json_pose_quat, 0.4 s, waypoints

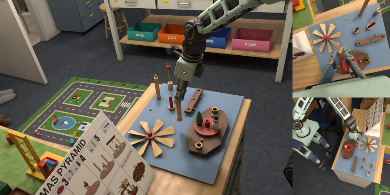R 574 124 178, 28 4 -96, 10 -99 -1, 18. Camera 165 797 788, 52 -61 -60, -82 -55 -14
{"arm": {"position": [0.574, 0.124, 0.178], "rotation": [0.012, -0.989, -0.049, -0.141], "gripper": 0.018}}

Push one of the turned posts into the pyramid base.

{"arm": {"position": [0.483, 0.156, 0.179], "rotation": [0.017, -0.987, -0.084, -0.135], "gripper": 0.000}}
